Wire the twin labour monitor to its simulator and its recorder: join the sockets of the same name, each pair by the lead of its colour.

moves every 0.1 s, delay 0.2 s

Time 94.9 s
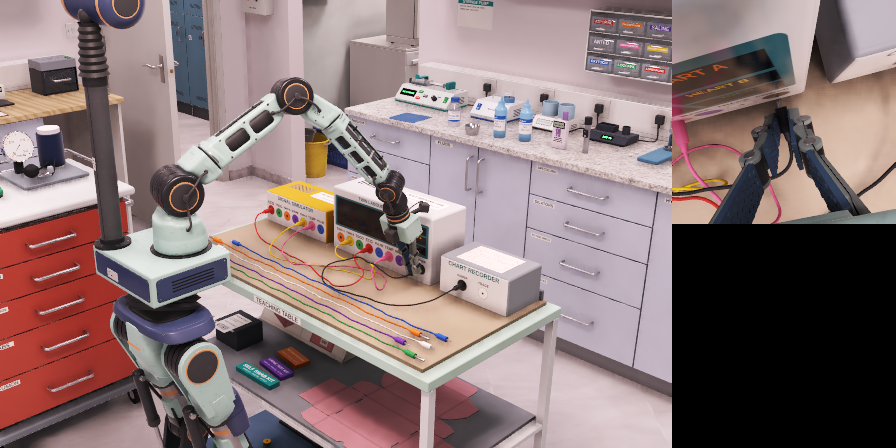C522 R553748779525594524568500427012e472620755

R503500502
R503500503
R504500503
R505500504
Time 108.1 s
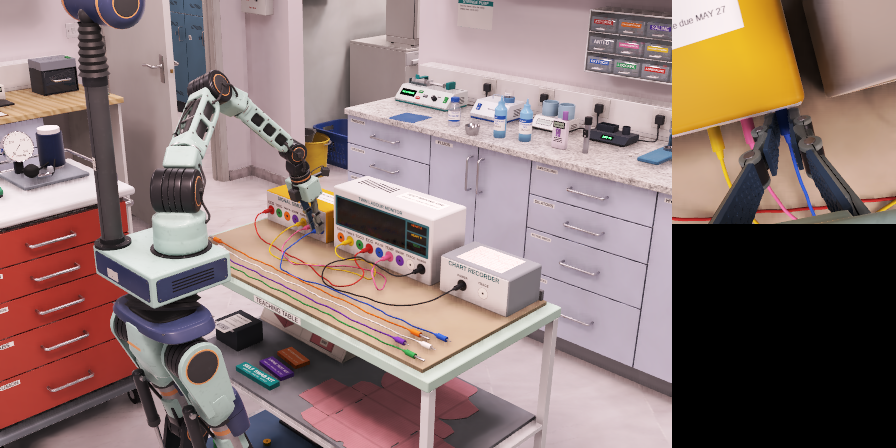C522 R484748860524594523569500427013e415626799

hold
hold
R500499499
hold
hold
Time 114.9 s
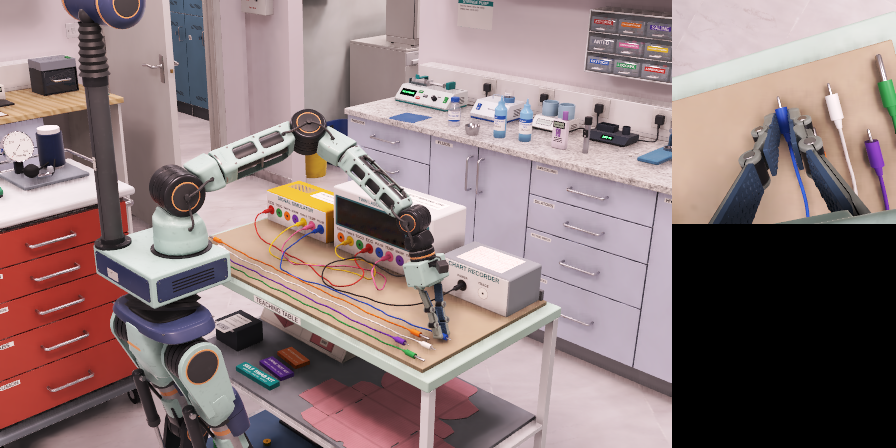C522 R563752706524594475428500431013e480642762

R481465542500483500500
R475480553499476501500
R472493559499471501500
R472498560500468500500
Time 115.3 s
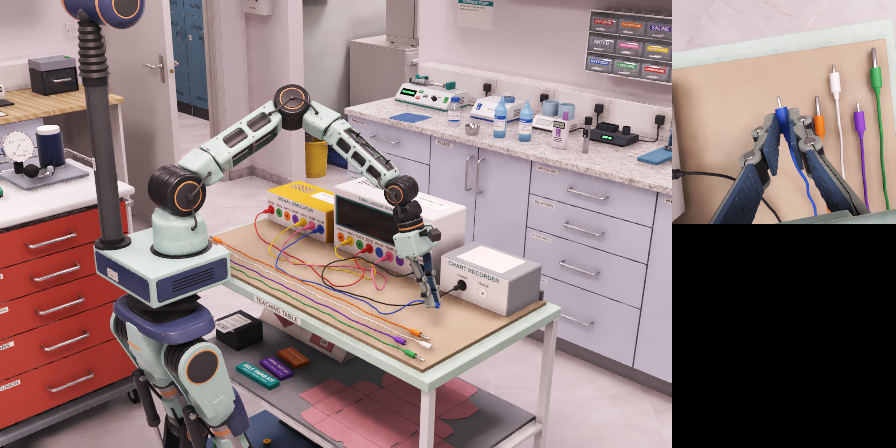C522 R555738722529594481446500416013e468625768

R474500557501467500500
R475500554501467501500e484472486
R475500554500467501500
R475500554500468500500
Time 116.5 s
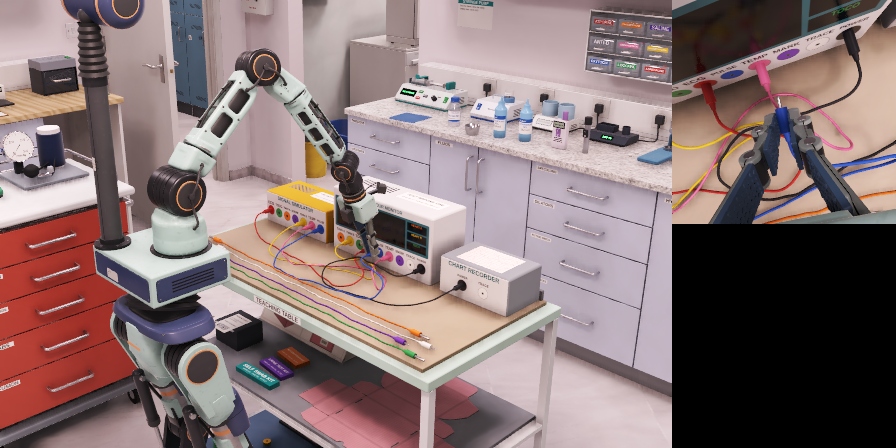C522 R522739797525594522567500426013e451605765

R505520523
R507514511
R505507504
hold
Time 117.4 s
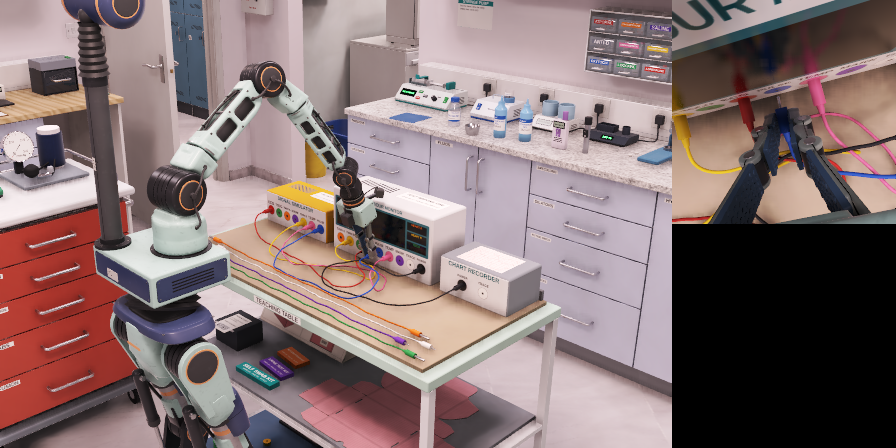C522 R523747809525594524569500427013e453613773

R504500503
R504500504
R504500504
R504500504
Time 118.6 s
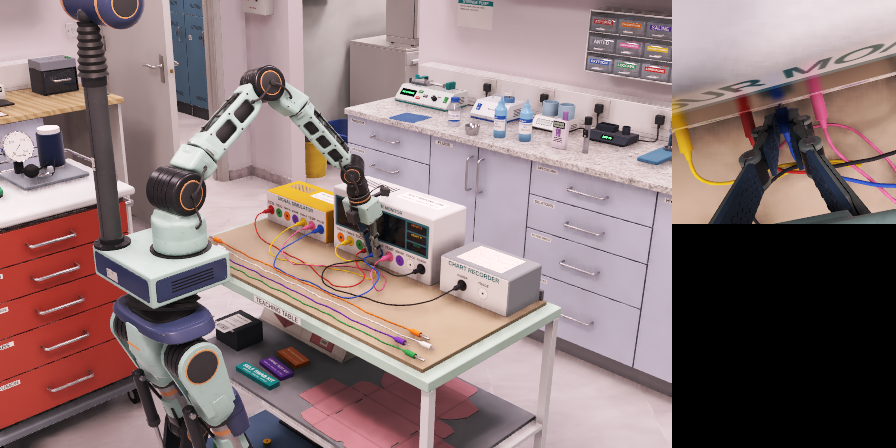C522 R527747811522595522569501427013e453618777

R500501500501500499500
hold
hold
hold
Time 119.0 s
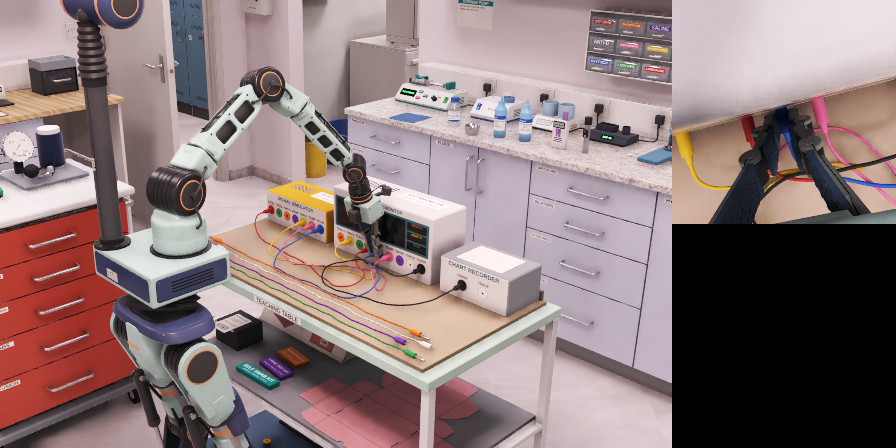C522 R527747812523595522569500427013e453617776

hold
hold
R497499498500500499500
R496499497
hold
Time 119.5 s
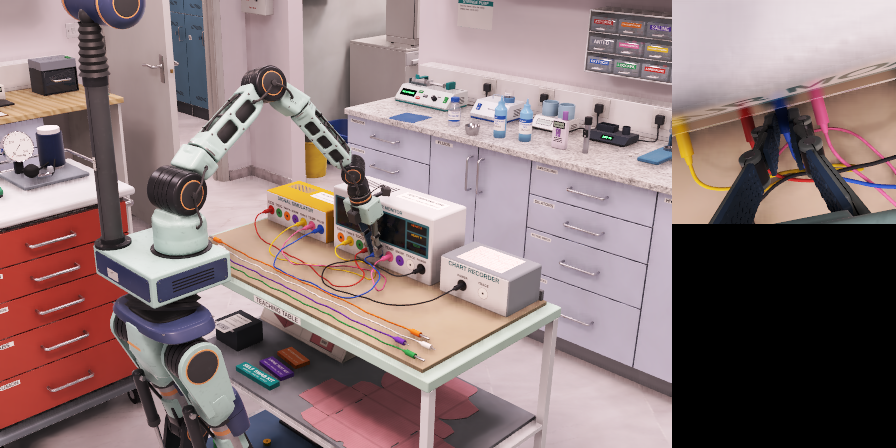C522 R527748812524594523569500427013e453617776

hold
R499499499500500500500
hold
hold
R499499499
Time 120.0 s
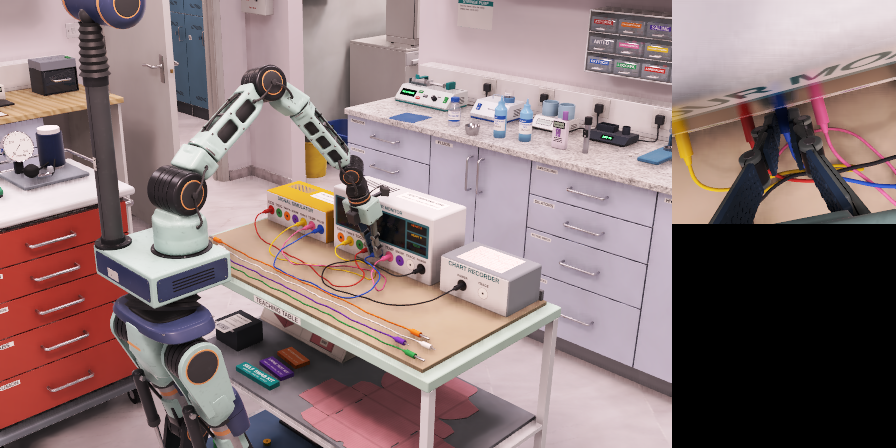C522 R527748812525594523569500427013e453617776

R500500500
hold
hold
hold
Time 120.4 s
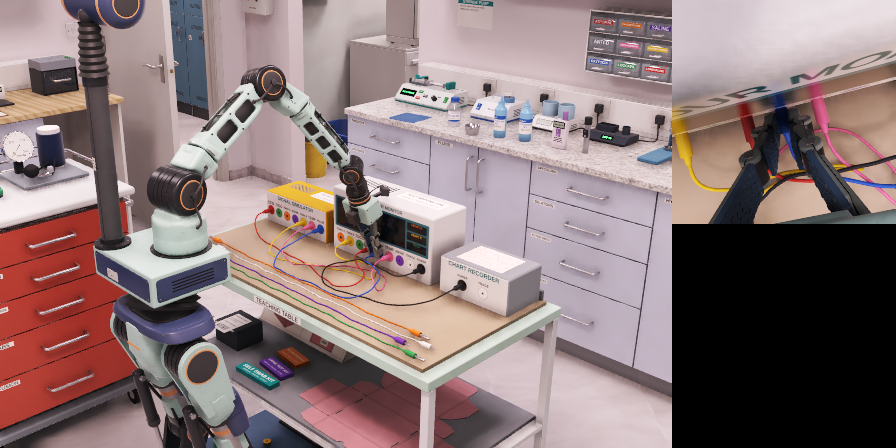C522 R527748812525594523569500427013e453617776

R500500500500500500510
hold
hold
hold
R499498499
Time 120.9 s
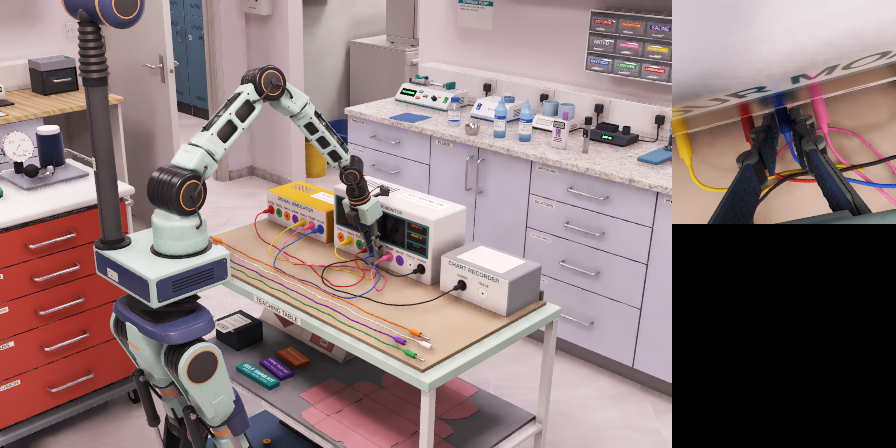C522 R527748812525594523569500427023e453617776

R493490494
R484481492500500501500
R467478499500498501500
R452481509500494500500
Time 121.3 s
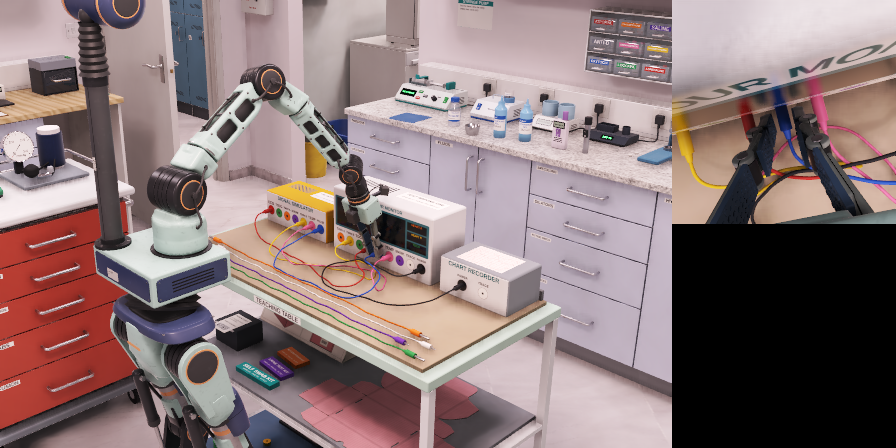C522 R525745810525594523569500427023e451612774

R444488519499487500500
R442495524499481500500
R441500528500476501500
R441502528500474501500
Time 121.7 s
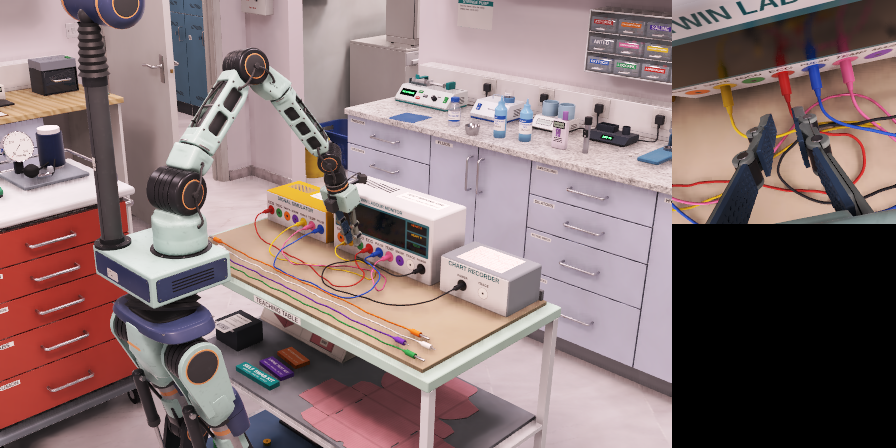C522 R505738816521594526578500437023e440602771

R442501528500472500500e492495498
R441501528500470500500e493497501
R441501528500469501500e495499503
R442501527500469501500e495502505
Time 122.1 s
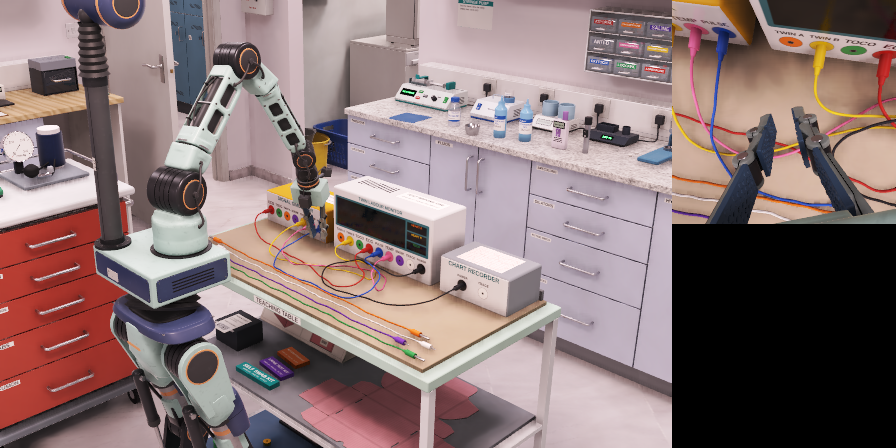C522 R480738828510594532596499473023e436600769

R442501528500469501500e494504508
R441501528501470501500e492505511
R441501528501470500500e490507514
R441501528500472500500
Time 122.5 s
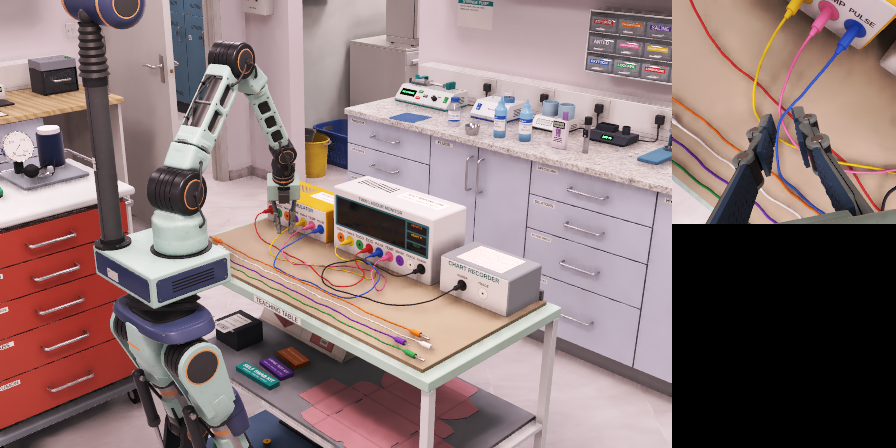C522 R454738840494594532598500519023e433601773

R442502528500474501500
R442503528500477501500
R445508526501483500500
R448514524501488500500
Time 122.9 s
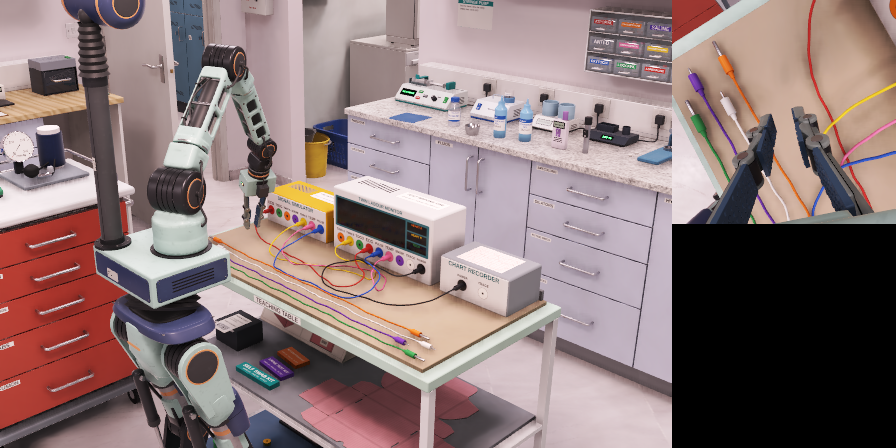C522 R429739852481594527583500556023e426605781

R459521519
R472525514
R485521507
R493515503e498511509
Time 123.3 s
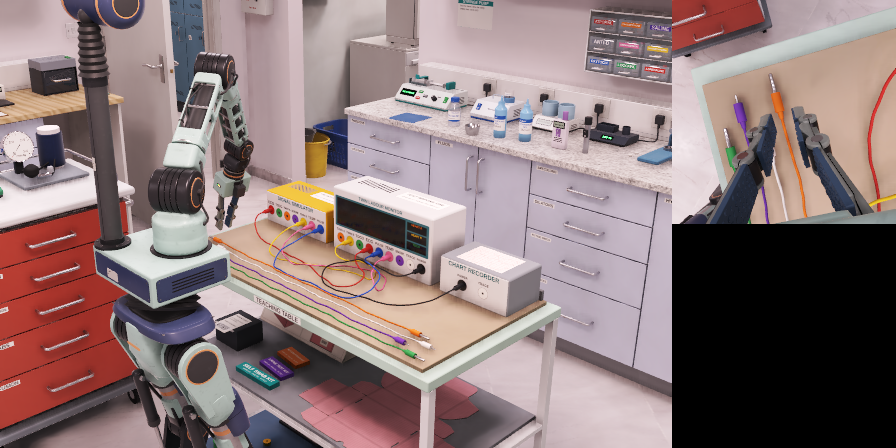C522 R409746862477594524573500568023e420613790

R498507501e499505504
Re500502501
R501500500
hold
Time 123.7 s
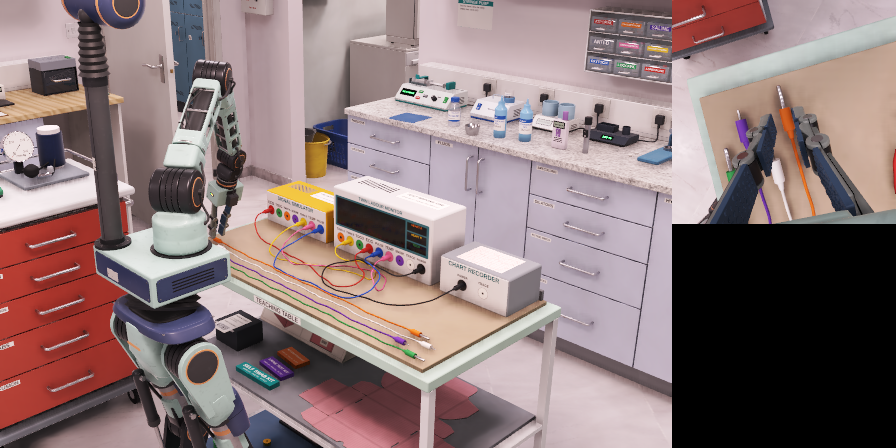C522 R406752863477594525574500568023e419616792

R500501500
R501506500500499501500
R502511501
R502513501500499500500
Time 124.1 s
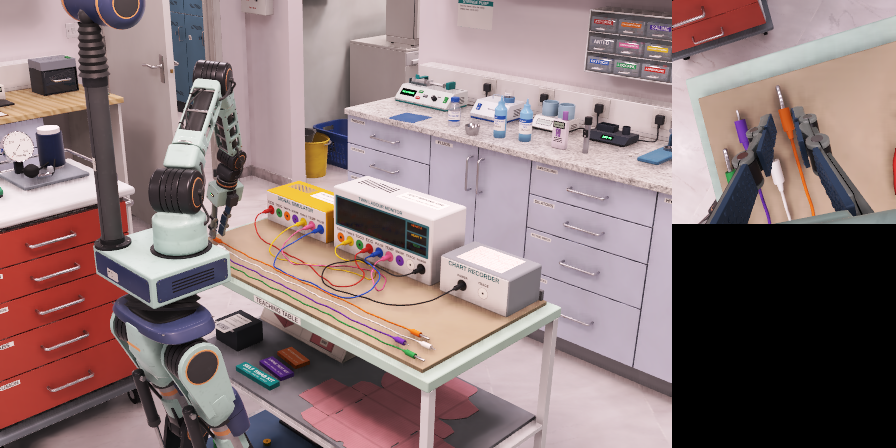C522 R406753863477594525573500568023e420617792

R500511500
hold
R500502500500500500477
hold
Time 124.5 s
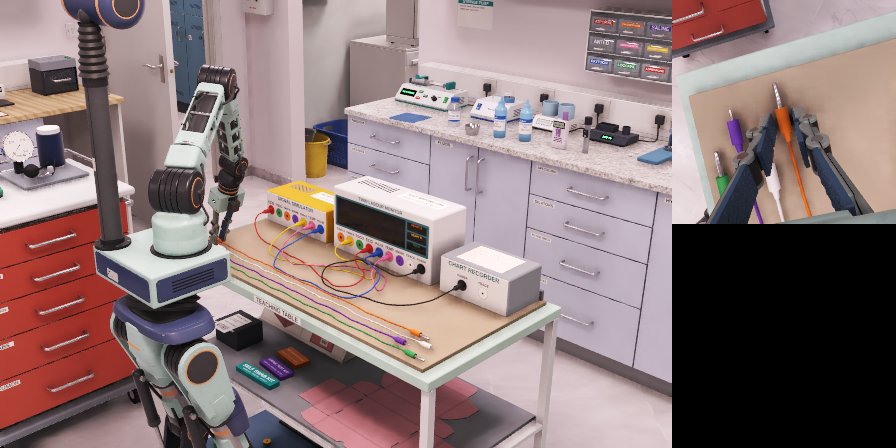C522 R406757863476594525573500569023e421620794

hold
hold
hold
hold
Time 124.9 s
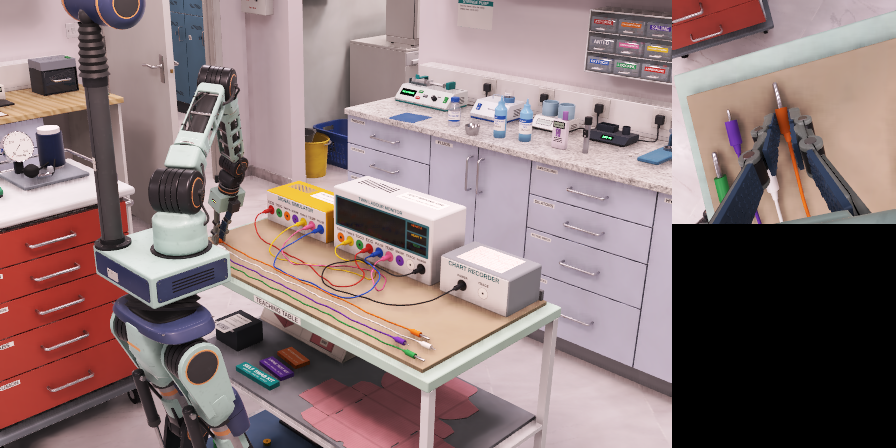C522 R407757864477594525573500569013e421620794

hold
hold
R499492499
R499481499500502500500
R503470501500510500500
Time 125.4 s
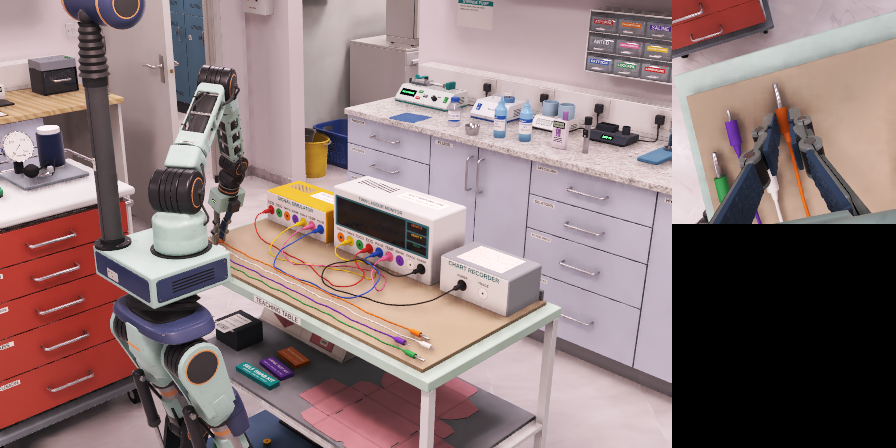C522 R407757864476594524573500569013e421619794

R508465503500519500500
R514468506500526500500
R520476509500530500500
R523485510499530501500
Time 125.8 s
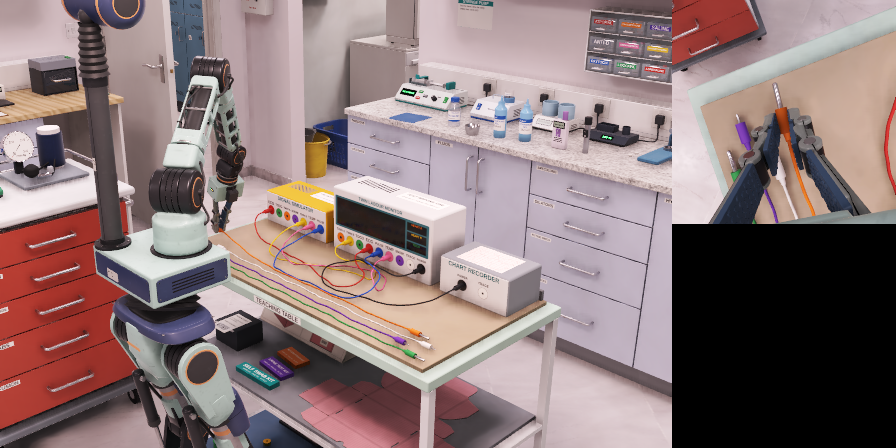C522 R409744864482594529585500553013e414609787

R524491511499530500500e471499501
R525495511500531500500e468504505
R525497510500531499500e468508507
R526499510500530499500e470512508
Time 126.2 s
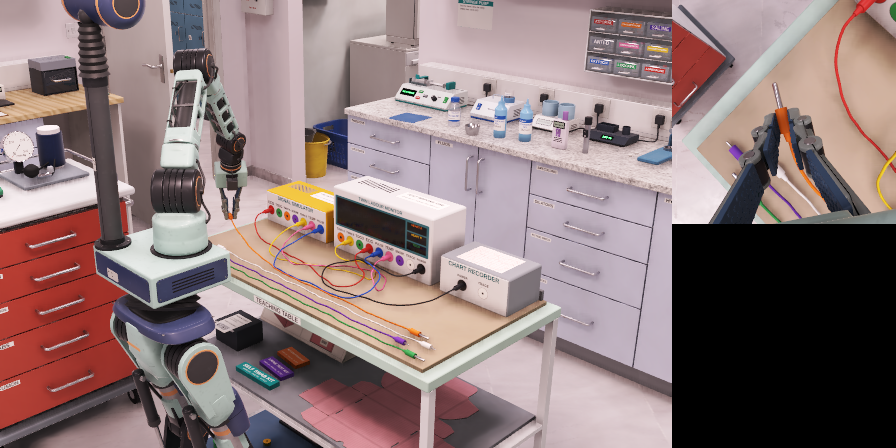C522 R419738869495594534599501510013e403608787

R526501510500531500500e470518511
R526502511500531500500
R527503512500530499500
R530506514500530499500
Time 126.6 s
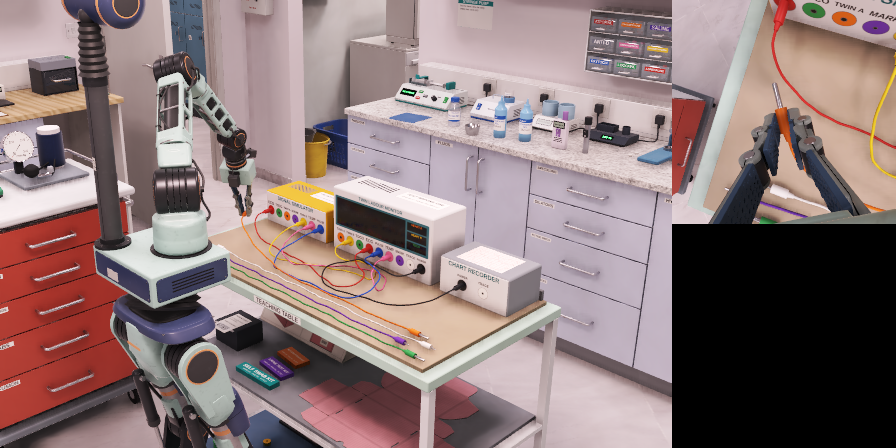C522 R431738873511594532594501465013e391615792

R531510515500528500500
R528516515500518500500
R524519515500508500500
R517517511501503500500
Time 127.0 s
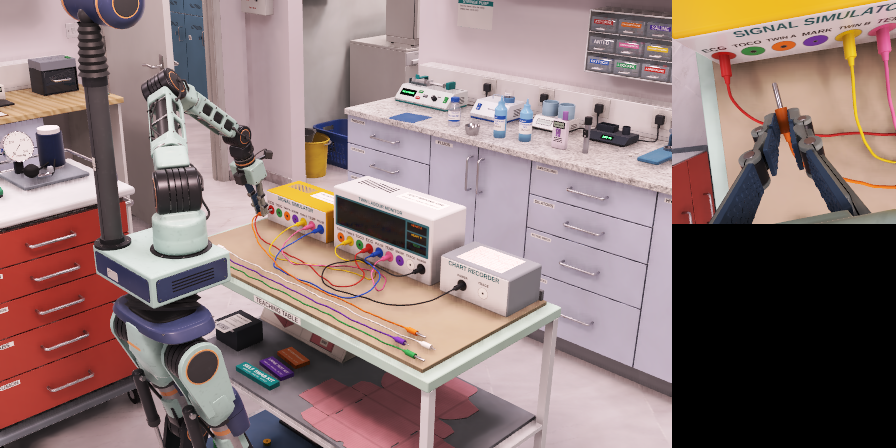C522 R443741879523594524572500430013e386630800

R509512507
R503506503
hold
hold
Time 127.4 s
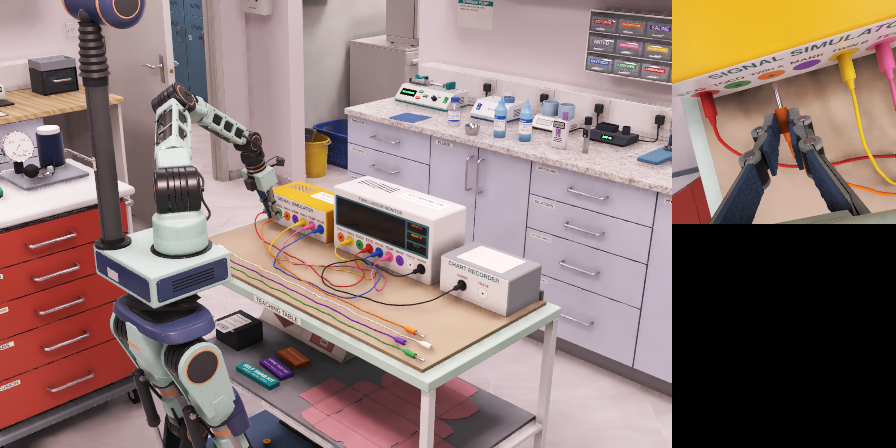C522 R449747883524594523568500427013e390636803

hold
R501500501
R502500502
R503500502500500499500
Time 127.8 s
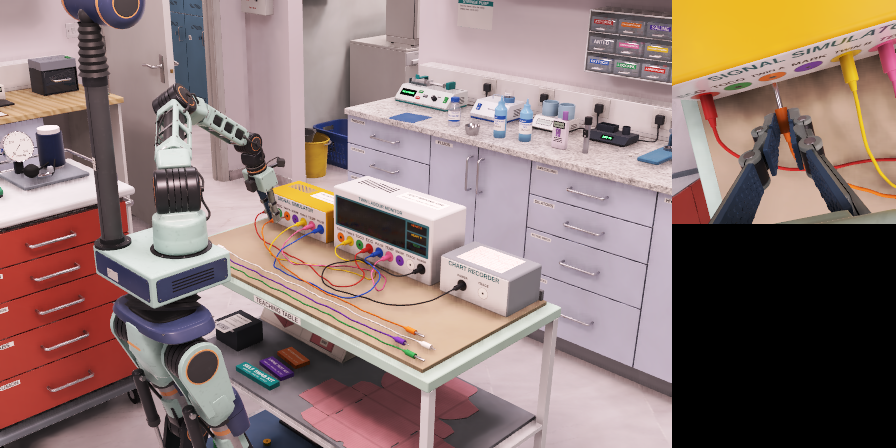C522 R450747883524594524569501427013e391636803

R504500503
R504500504
R504500503
R503500503
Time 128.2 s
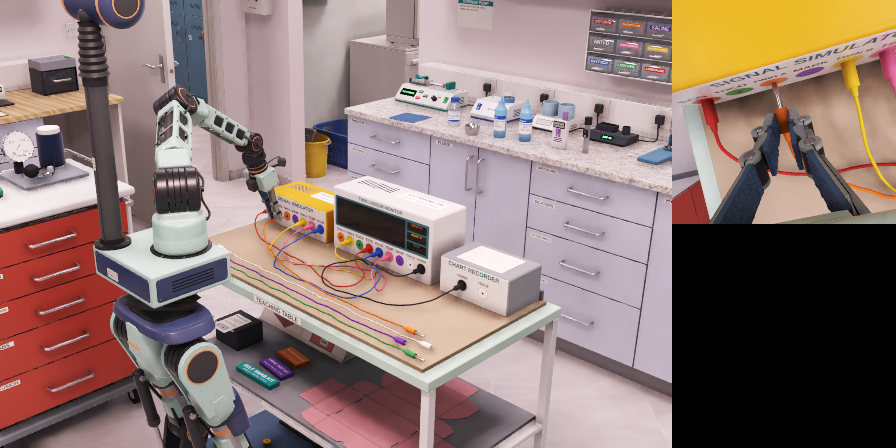C522 R451747885525594524569500427013e391638804

R503500503
R504500504
R504500504
R504500504
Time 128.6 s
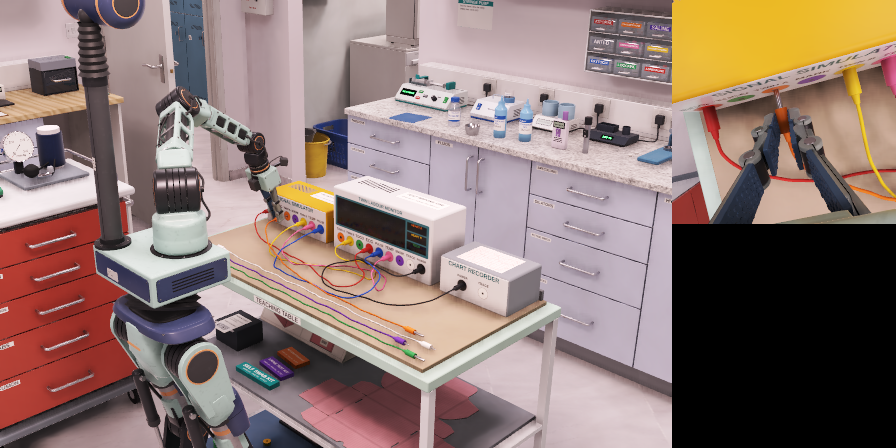C522 R452747886525594524569500427013e393639805

R505500504
R505500505
R505500505
R505500505
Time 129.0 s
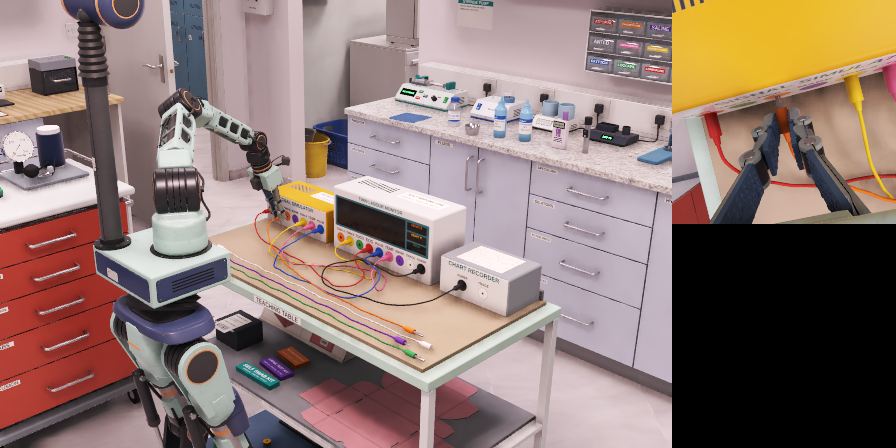C522 R454747887525594523569500427013e394640805

R506500506
R507500507
R508500508
R508499508
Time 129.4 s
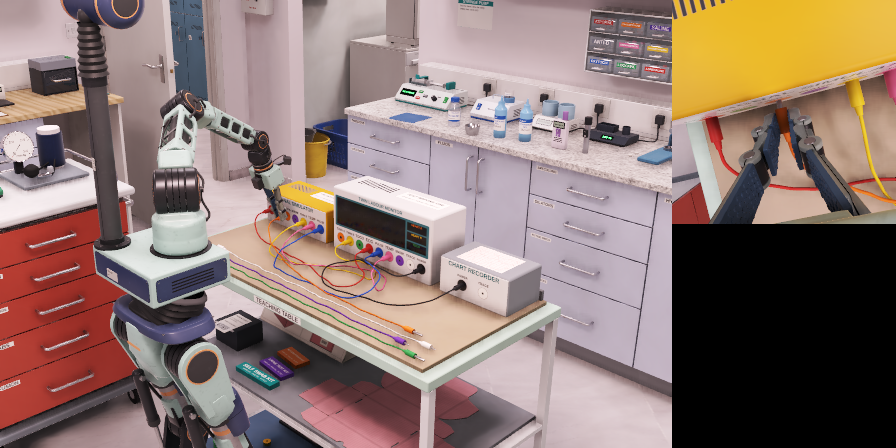C522 R455747888525594523568500427013e396641806

R508499507
R508499508
R509499508
R510499509
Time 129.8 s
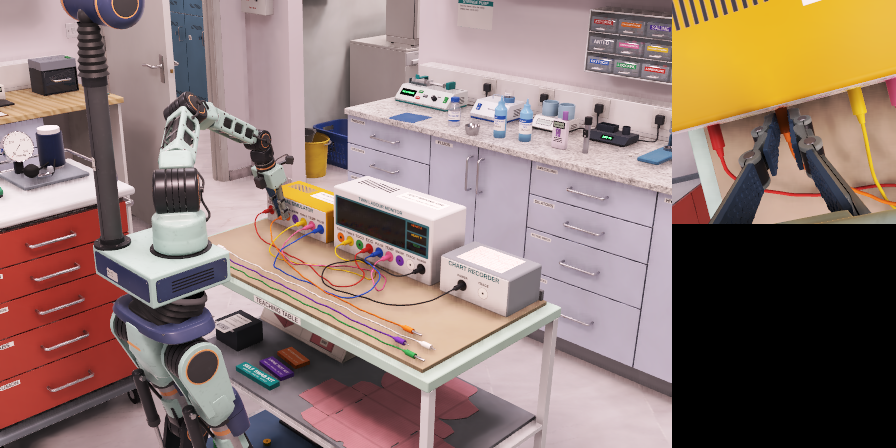C522 R456747890524595522569500427013e397643806

R512499511
R513498512
R501501501502500499500
hold
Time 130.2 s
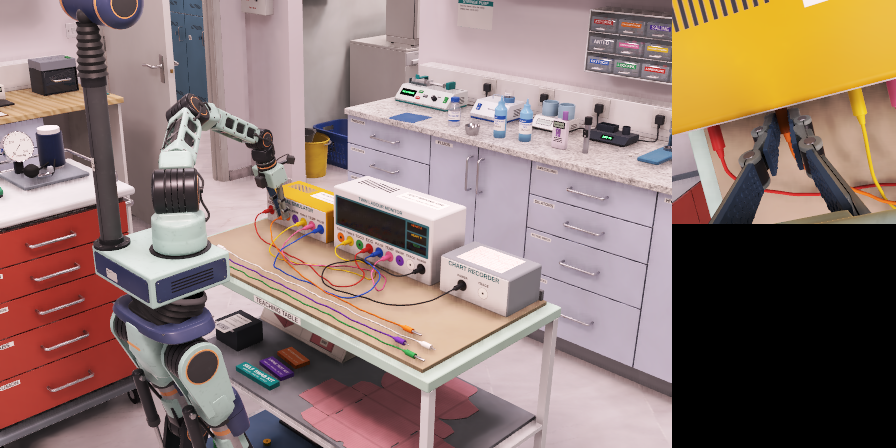C522 R456747890523595521569500427013e399644807

hold
R502500501
hold
hold
R501499500502500498500
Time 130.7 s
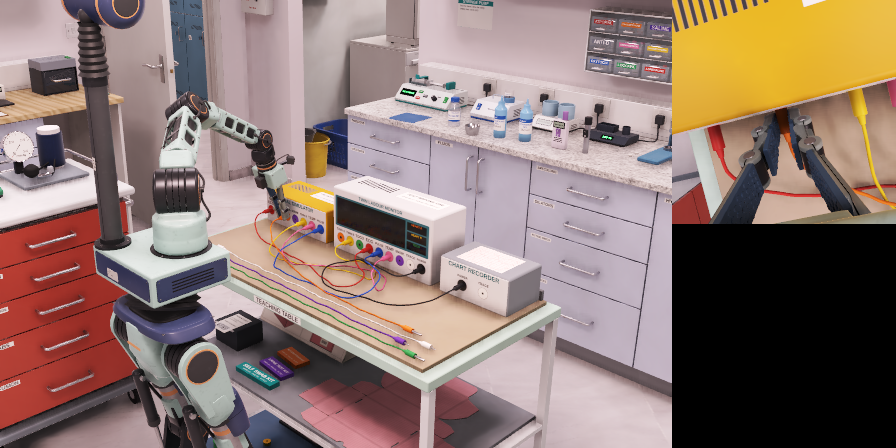C522 R456747890523595522569500427013e398642806

R500499499
hold
hold
R500499499500500500510
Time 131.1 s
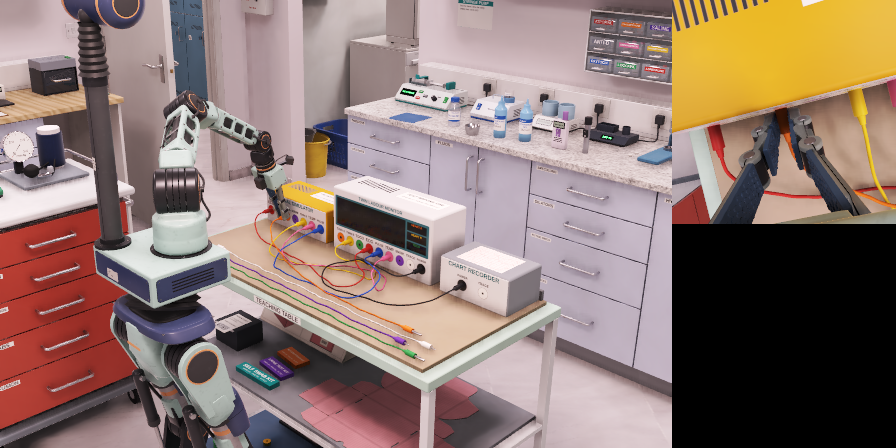C522 R456748889524594524569501427013e397641806

R500499499500500500509
hold
hold
R498499500
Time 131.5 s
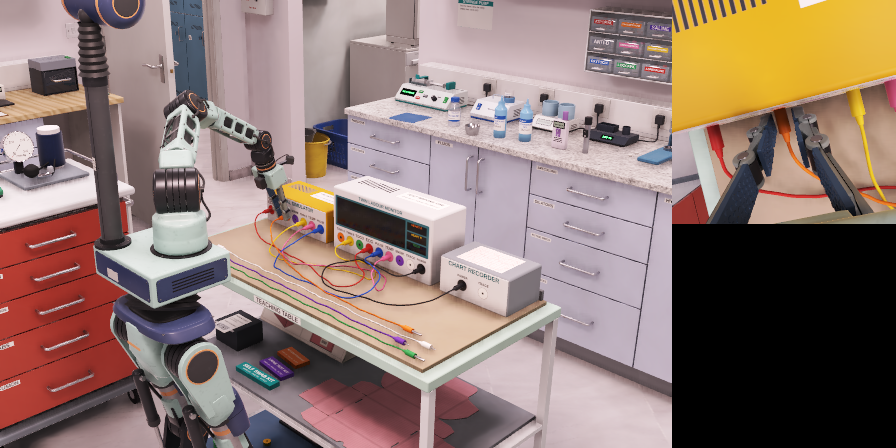C522 R456747889524594524569501427022e397641806

R496490495
R494481488
R501477470
R512480453499501500500
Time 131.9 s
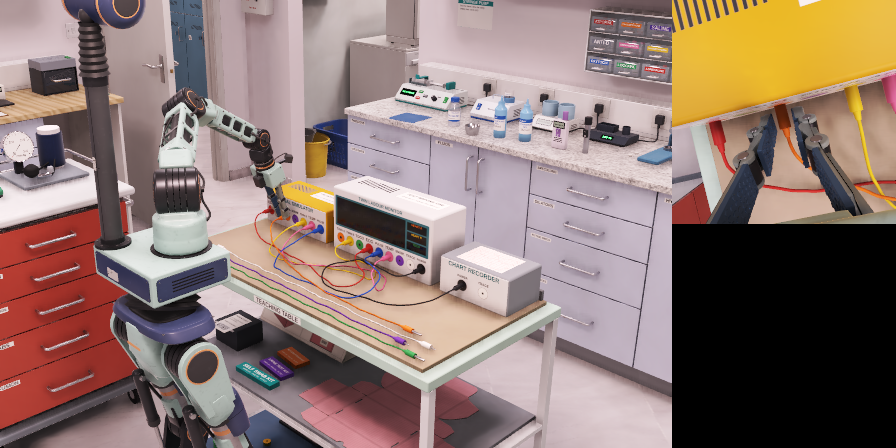C522 R455743887524594524569501427022e395636804

R522487444499505500500
R528496442499510500500e503473485
R531501442499514500500e504480488
R532501442499516500500e507484490
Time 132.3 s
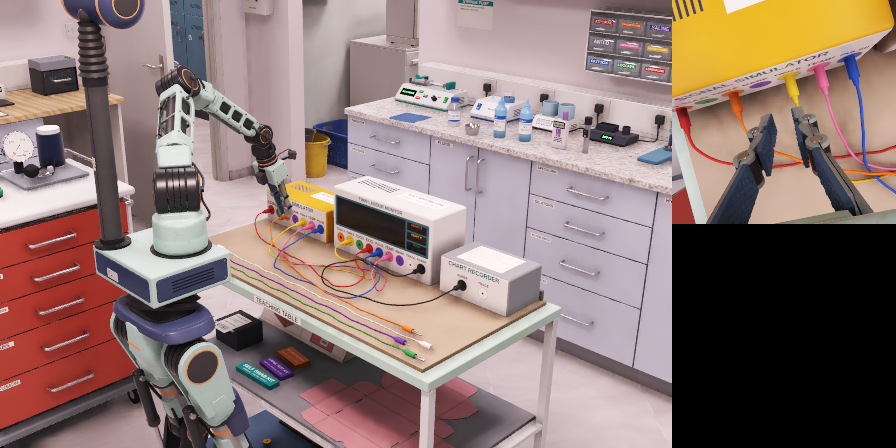C522 R463737864526594522563500423022e395620796

R534501441499518500500e508487491
R533501442499519500500e509490493
R532501442499520500500e509492495
R532501441499521500500e510495497
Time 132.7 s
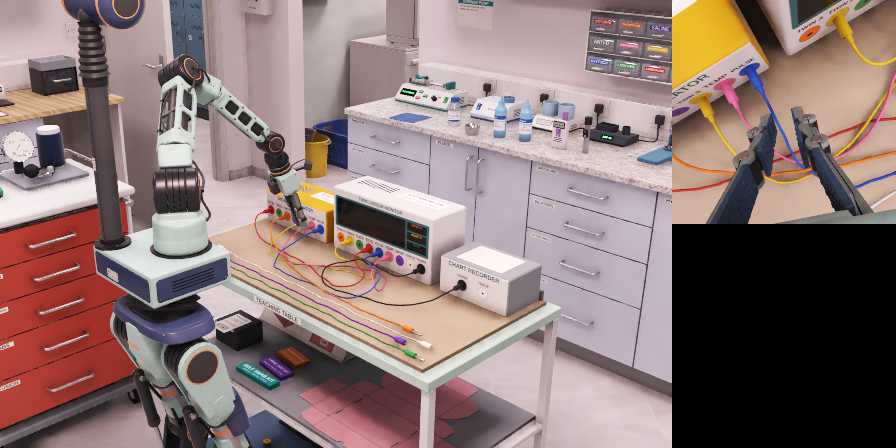C522 R476737839531594515542500409022e399613791

R532502441499522500500e512498499
R533502442499522500500e514500500
R533501442499522500500e516502501
R532501442500522500500e518503502
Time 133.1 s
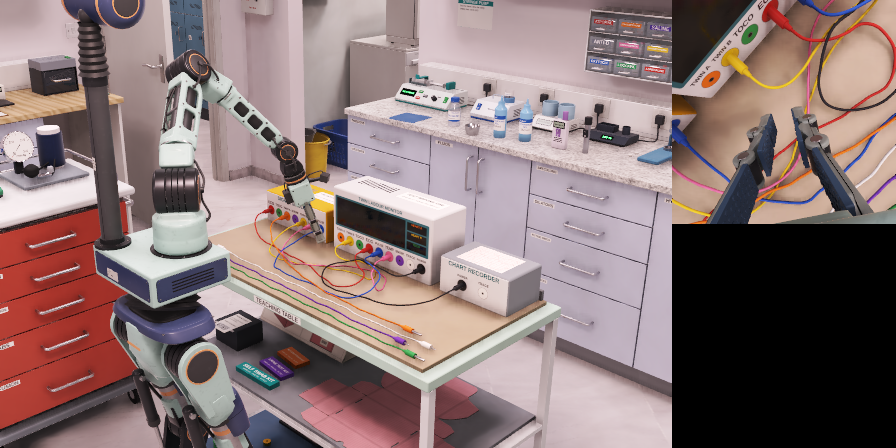C522 R490738813534594504511500401022e406611790

R532501442499522500500e521505503
R532501442499522500500e524507503
R532501442499522500500
R532501441500522500500
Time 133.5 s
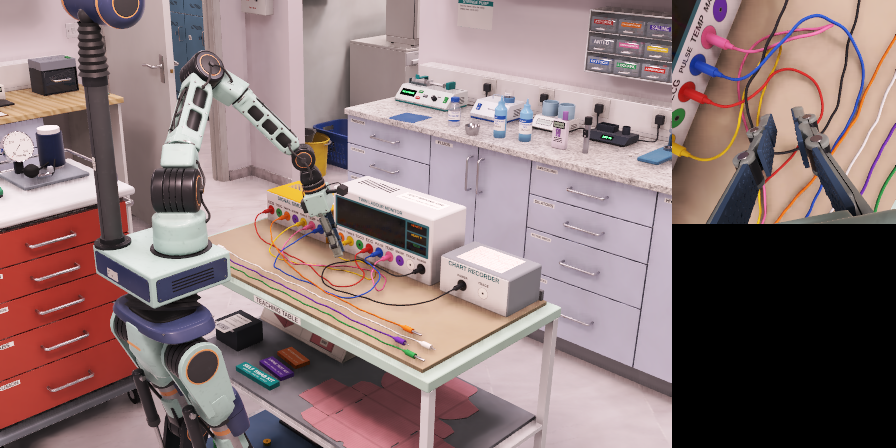C522 R504738788533594493478500402022e415613790

R532501442500520500500
R533500442499519500500
R532500442499518500500e536515497
R532501442499517500500
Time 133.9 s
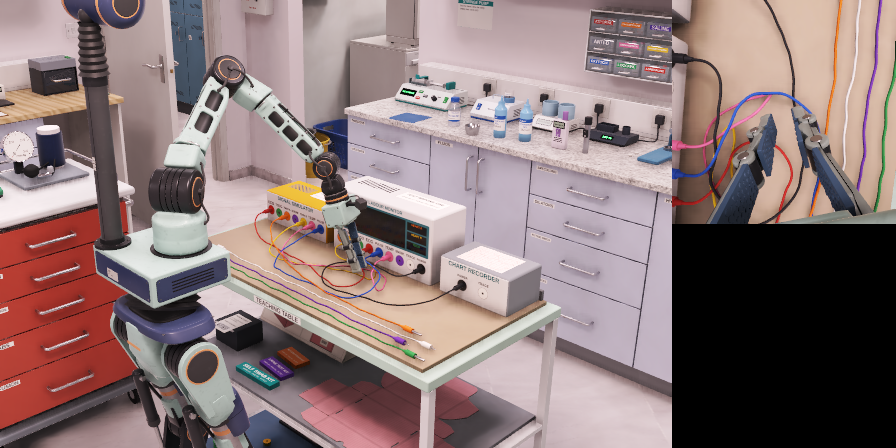C522 R518738763529594483449500414022e431616789

R532501441500516499500
R532502441500514499500
R532506443500509499500
R530511447499504500500e542513476
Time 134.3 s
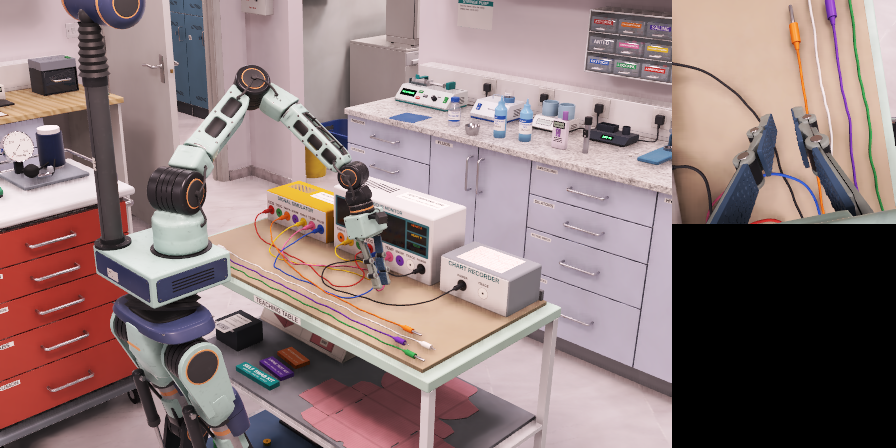C522 R531739737524594476430500429022e449622784

R523518457e536515478
R517524470500500499500e529515481
R510523483
R505517491
